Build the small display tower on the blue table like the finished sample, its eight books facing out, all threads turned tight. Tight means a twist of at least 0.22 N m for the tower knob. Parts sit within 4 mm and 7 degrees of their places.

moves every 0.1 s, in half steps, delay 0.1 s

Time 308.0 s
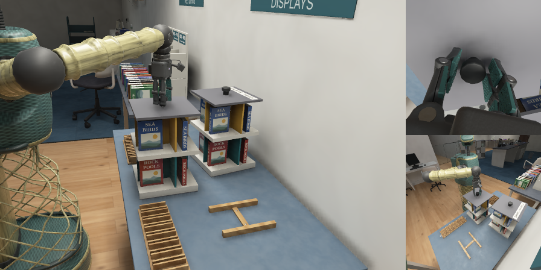C523 R461584546500600500516500599049e397538443

R501498502499402498500e504510501
R499498502499404498500
R498500501499434498500
R498500501500474500500
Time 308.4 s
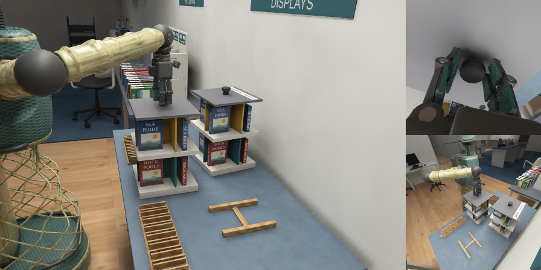C523 R461584546500600500448500585049e398540443

hold
R501498502500500500460
R501498502500500500460
R498498501500500500460
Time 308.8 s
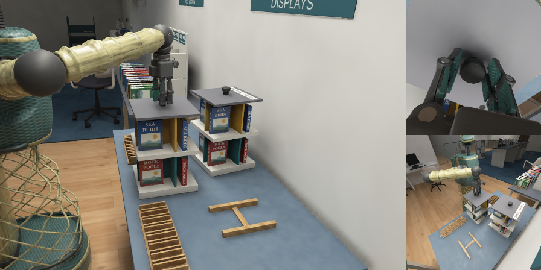C523 R461584546500600501443499582038e398540443

R498500501498500501490
R498500501498500501490
R498500501500500500490
hold
hold
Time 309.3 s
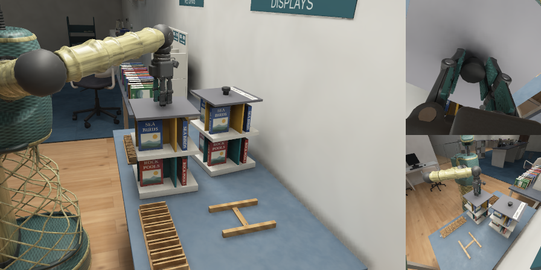C523 R461584546500600500443500582036e398540443

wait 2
R498500501500542500500
R498500501500584500500
R498500501500600500500e501498502
R498500501501600502500
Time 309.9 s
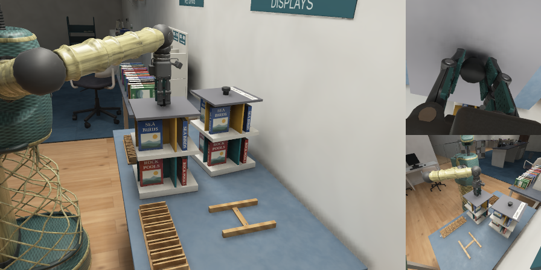C523 R461584546500600500480500598036e398539443

R498500501501600502500
R499500502501600502500
R499500502501600502500
R499500502501600502500e500498500
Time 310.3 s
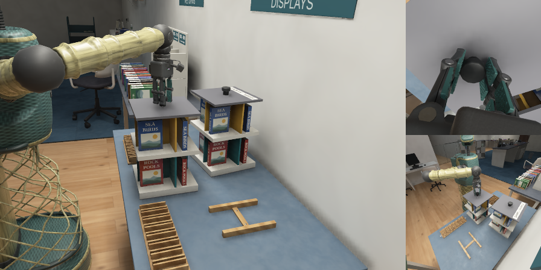C523 R461584546500600500553500585036e397537444

R499500502501600502500
R499500502502600501500
R499498502501600502500
R499498502501600502500
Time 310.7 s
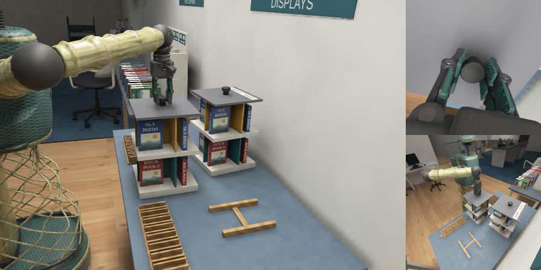C523 R461584545500600500597500525036e397536443

R499498502501600502500e501498502
R499498502501600502500
R499498504501600502500
R501498504502600501500
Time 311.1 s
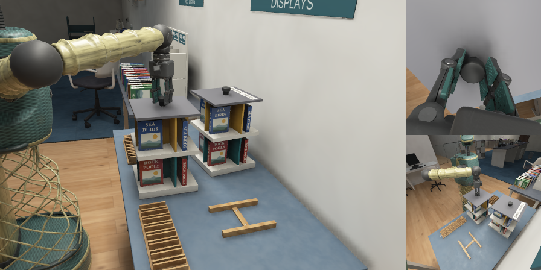C523 R461584545501600499588499452036e396535444

R501498504502600501500
R501498502503600503500e498494501
R501498502503602503500
R501498502504604501500
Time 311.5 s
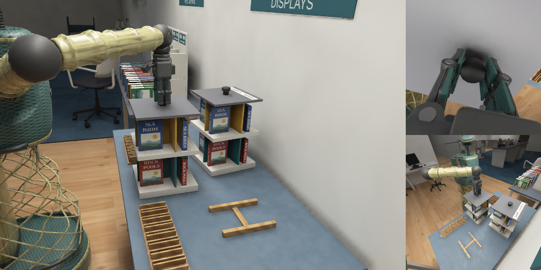C523 R461584546500600499531499405036e396532444

R501498502504604501500e496496499
R501498502504604501500
R501498502504606499500e495496497
R501498502502606499500
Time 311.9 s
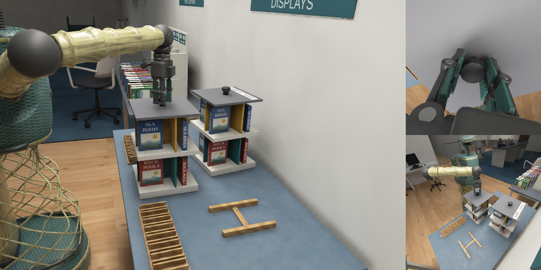C523 R461584546499600499454499411036e395529445

R501498502502604499500
R501498502502604499500e493492498
R501498502502604499500
R499498502502600499512
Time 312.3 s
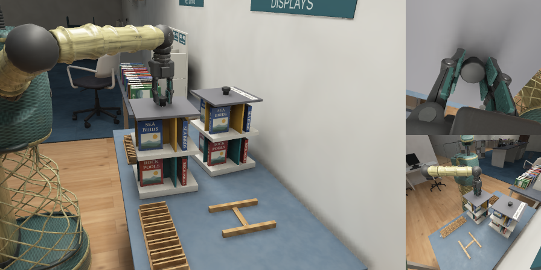C523 R461584546499600499404499471036e394526446

R499498502502566499500e496496499
hold
hold
R500498500500496500500
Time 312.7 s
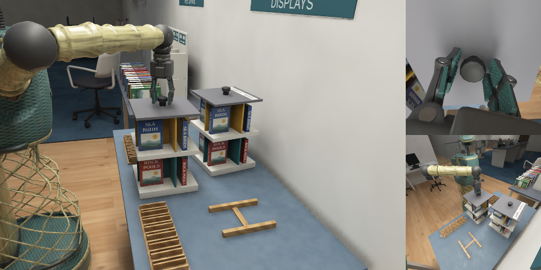C523 R461584546500600500400500510049e393525446

R498498501499460498500
R499500502499418498500
R500500500499400498500e506516498
R500500500499396498500
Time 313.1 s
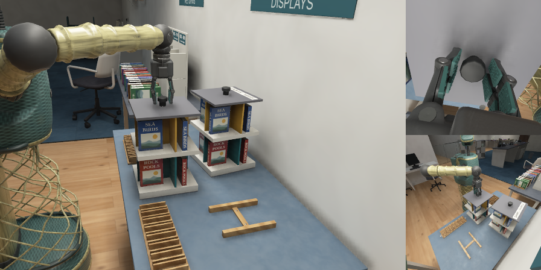C523 R461584546500600500405500470049e394525445

R500500500499396498500e506518498
R498498501498396499500
R499498502498396501500e505514496
R499498502500396500500
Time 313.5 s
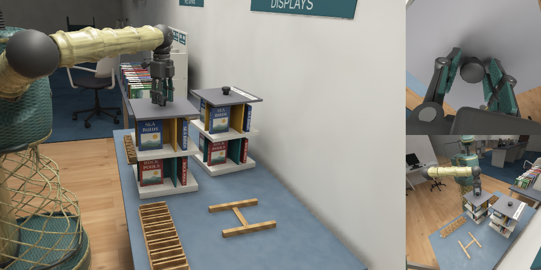C523 R461584546500600500455500411049e395529445

R500500500499396498500
R498500501499396498500e503512497
R499498502499396498500
R501500502499398498500
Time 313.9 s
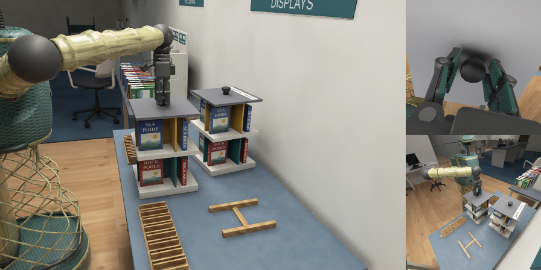C523 R461584546500600500532500405049e395532444

R500500500499400498500e504512501
R498500501498400499500
R498500501498400501500
R499498502500400500500e504510499
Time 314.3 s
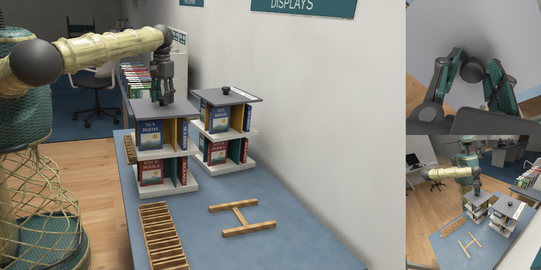C523 R461584546500600500589500454049e396534444

R499498502499402498500
R500500500499400498500
R500500500500400500500e501510498
R499498502500400500500
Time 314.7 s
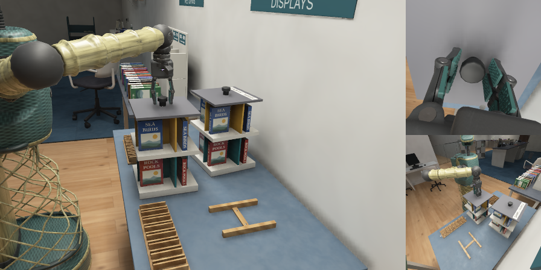C523 R461584546500600500596500527049e397535444

R498498501499402498500
R498500501499402498500e501510498
R498500501499400498500
R501500502499400498500
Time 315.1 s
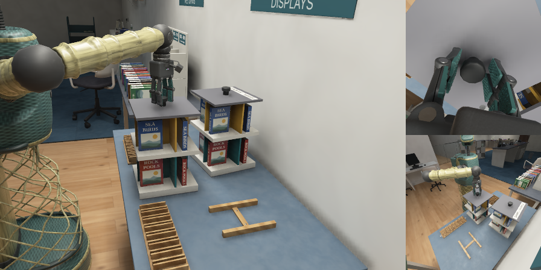C523 R461584546500600500552500585049e397537443

R501498502499400498500e504510501
R498498501499400498500
R498500501500400500500
R498500501500404500500
